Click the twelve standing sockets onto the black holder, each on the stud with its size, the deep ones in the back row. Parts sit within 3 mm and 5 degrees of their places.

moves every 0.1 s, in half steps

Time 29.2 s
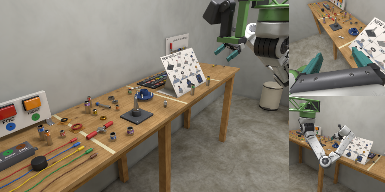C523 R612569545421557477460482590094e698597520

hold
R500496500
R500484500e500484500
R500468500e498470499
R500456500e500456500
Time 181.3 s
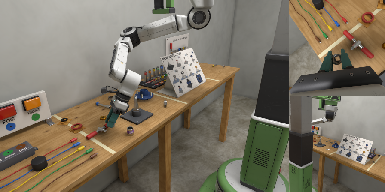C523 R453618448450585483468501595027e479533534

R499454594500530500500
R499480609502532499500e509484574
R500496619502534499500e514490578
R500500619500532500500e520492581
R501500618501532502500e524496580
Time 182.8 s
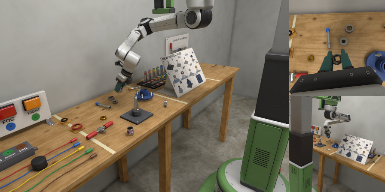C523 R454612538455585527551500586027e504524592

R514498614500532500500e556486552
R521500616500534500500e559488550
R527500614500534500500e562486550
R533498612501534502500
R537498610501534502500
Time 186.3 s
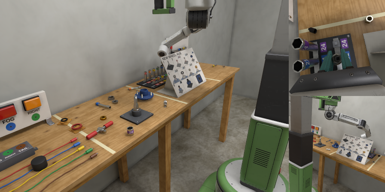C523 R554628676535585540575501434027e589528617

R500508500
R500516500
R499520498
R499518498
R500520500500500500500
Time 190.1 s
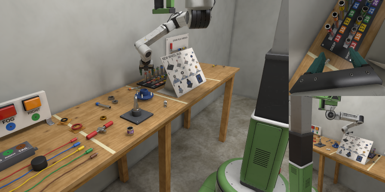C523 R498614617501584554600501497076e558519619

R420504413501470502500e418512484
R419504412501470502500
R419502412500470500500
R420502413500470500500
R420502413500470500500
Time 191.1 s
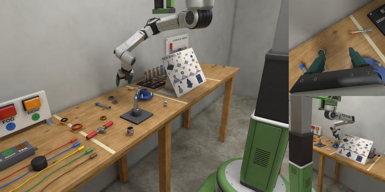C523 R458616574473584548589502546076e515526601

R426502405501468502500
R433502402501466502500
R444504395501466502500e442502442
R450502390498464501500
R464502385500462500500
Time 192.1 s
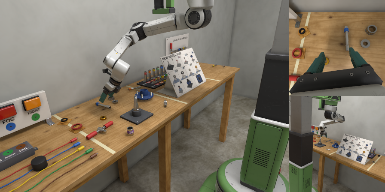C523 R438618514448583522541501591076e490530571

R545502390500466500500e475506447
R554502395500466500500e478508447
R560502398501468502500e480510446
R564502400501470502500e480512440
R567502400500470500500e482512436
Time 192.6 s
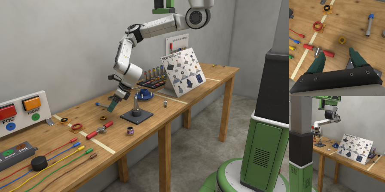C523 R450618489444582508515501599076e484532556

R567502400500470500500e483512435
R565502401500470500500e487514430
R565502401500470500500e490516427
R565506404500470500500e493516424
R562516412500472500500e497518429
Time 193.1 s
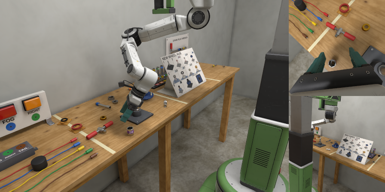C523 R469619460444582491485500599076e481536538

R541530441500480500500
R520538472
R506528492
hold
hold
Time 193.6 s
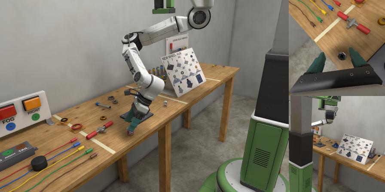C523 R475626452445582487476500597076e482541530

hold
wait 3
R498502504500508500469
R497504508500518500500
R495506510500528497500
R495506512500532497500
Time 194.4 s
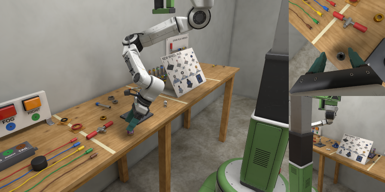C523 R474627453444583493488500599066e482543529

R495506512500534497500
R496508511502536499500
R498508510502534499500
R498512510499530498500
R497526508499520498500
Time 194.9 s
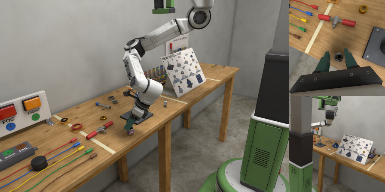C523 R473629456446584510518500598045e485550526

R495542507e509520489
R497544503
R498534501
R502518499
hold
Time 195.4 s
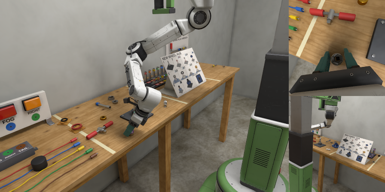C523 R473638457447584512521500598045e487554524

hold
R501500502500500500460
R500500500500500500460
R500500500500500500460
hold
R500500500500500500460
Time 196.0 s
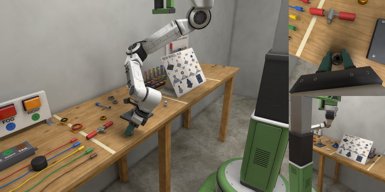C523 R473638457447584512521500598031e487554524

R500500500500500500466
hold
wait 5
R500472500500502500500
R500440500
R500410500500502500500
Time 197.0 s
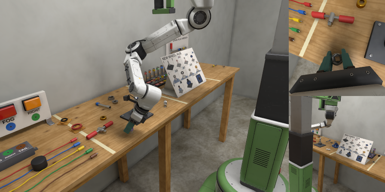C523 R473633457447584512522500598031e486551525

R501394502500504500500
R500384503e472424501
R499386508501504502500e470412499
R499396533501510502500e476416518
R500414561500516500500e481416540
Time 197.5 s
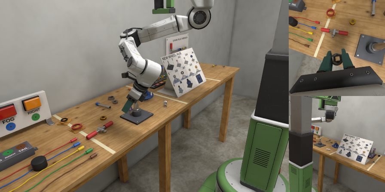C523 R473607459447584513525500597031e479533528

R498444589500520500500e491438563
R496472609502524499500e503466582
R496492617502528499500e511490596
R496498617500528500500e518492598
R499500618500526500500e524488598
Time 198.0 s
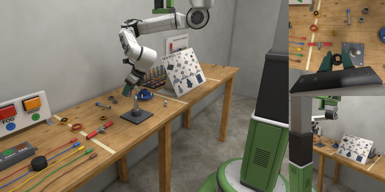C523 R472597487452584525546500589031e480524549

R497498619500524500500e532488599
R498498618500524500500e538488596
R498500618502526499500
R498500618502526499500
R497498616501526502500
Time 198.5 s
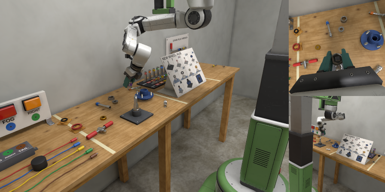C523 R471597518459584535565500576031e491521576

R497498616501524502500
R499498615500524500500
R500498616500526500500
R503500616500526500500e570472572
R508500617500526500500
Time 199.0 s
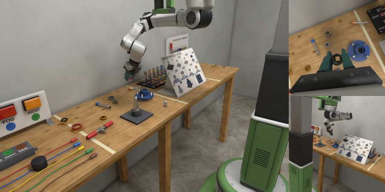C523 R471597545467584543579500561031e508515597

R513498616500526500500
R517498615500526500500
R521498614502526499500
R530498611502526499500
R536498612500528500500e588496543
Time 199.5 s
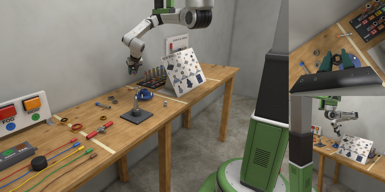C523 R476597578479584550592500539031e529510611

R542498609501528502500
R547498607501528502500
R552498603500528500500
R558498601500528500500
R562498597500528500500
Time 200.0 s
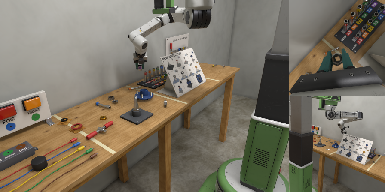C523 R489597606492584554599500514031e552509619

R568498594500526500500e574484510
R571498592500526500500
R577498589500526500500
R579500585500526500500
R580498584502526499500
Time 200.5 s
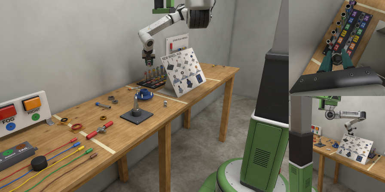C523 R508597630505584554600500490031e573505620

R582498583502526499500
R582498583500526500500
R582498583500526500500e556492491
R580498584500526500500e547492491
R579498582501526502500
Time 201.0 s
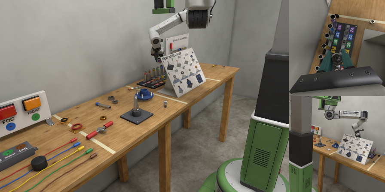C523 R529597652518584551594500467031e588503618

R582498583501526502500
R581498581500526500500
R581500581500526500500
R581500581500526500500
R579502580502526499500
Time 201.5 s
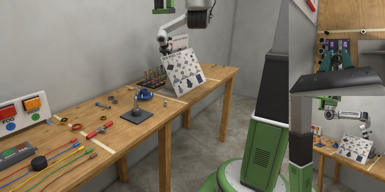C523 R550597674529584545584500446031e597506616

R570522572502524499500
R558546558500520500500
R537568537500512500500
R517584517
R501592504
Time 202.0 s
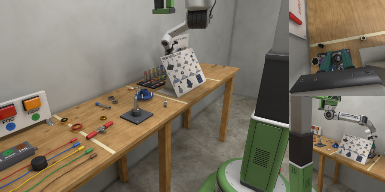C523 R563611687536584540575500434031e595518617

R497590500
R497574497
R499556498
R499528498
R499510498
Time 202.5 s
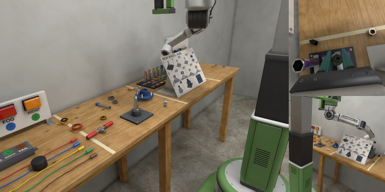C523 R563628687536584541575500434031e590530616

hold
hold
R500506500
R500514500
R500520500
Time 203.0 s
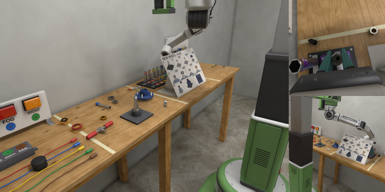C523 R563630687536584541575500434031e589531616

R499518498
R500518500
R499522498
R500526500
R500530500
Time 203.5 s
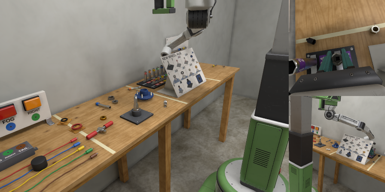C523 R563632687536584541575500434031e588533616

R500530500
hold
hold
R500512500500500500510
R500502500500500500509
R500500500
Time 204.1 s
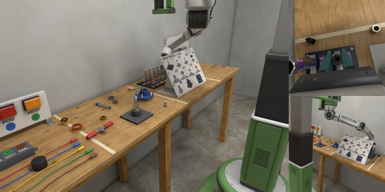C523 R563633687536584541575500434031e588534616

hold
hold
hold
hold
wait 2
R497476497
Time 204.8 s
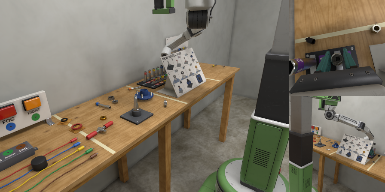C523 R563633687536584541575500434040e588534616

R493450492
R491422489
R490410485500498500535
R489414481498492501500
R485430476498484501500
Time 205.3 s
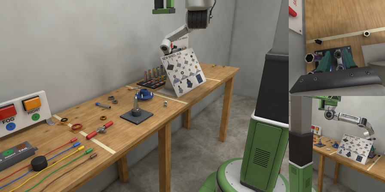C523 R561617684535584542576500435040e595520617

R485448476497476500500
R482458476497468500500
R482466473496466501500
R484466472497466503500
R484468472497466503500
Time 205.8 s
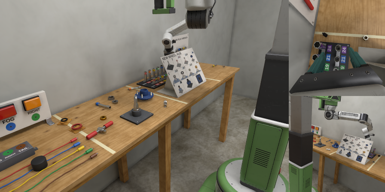C523 R556604677522585548591500459075e604509614

R481468472498464501500
R481468472497466500500e525462486
R482470473496468501500e521464487
R486476478496474501500
R491484484498482501500
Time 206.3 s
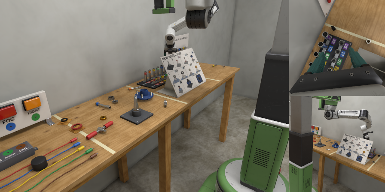C523 R552596670507586550599500487075e610500611

R495492491
R499496498500498500500
hold
hold
hold
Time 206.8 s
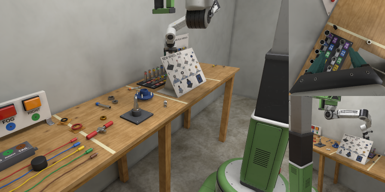C523 R551595669505587550600500491075e611499610

hold
hold
hold
hold
hold
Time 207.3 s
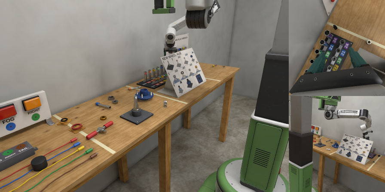C523 R551595669505587550600500490075e611499610

done
